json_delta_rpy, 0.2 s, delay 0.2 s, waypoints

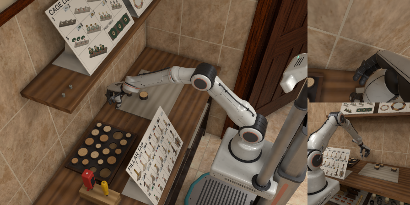R 847 2 106, 7 7 -100, 89 -45 3, 31, tips 21 40 177, 34 93 178, 8 93 178, -14 57 91, -30 55 84. Base. Camera 87 1050 1523, 29 -61 -74, -90 -44 1

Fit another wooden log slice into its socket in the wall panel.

{"arm": {"position": {"x": -5.5, "y": -102.8, "z": 0.0}, "rotation": {"roll": -1.7, "pitch": 0.9, "yaw": 7.6}, "thumb": {"thumb_x": 0.0, "thumb_y": -0.4, "thumb_z": -0.1}, "index": {"index_x": 0.0, "index_y": -1.4, "index_z": 0.0}, "middle": {"middle_x": 0.0, "middle_y": -0.2, "middle_z": 0.0}, "ring": {"ring_x": 0.0, "ring_y": 0.0, "ring_z": 3.0}, "little": {"little_x": 0.4, "little_y": 0.0, "little_z": 0.1}}, "base": {"forward": 0.1, "left": 0.0, "turn_left": 0.0}}
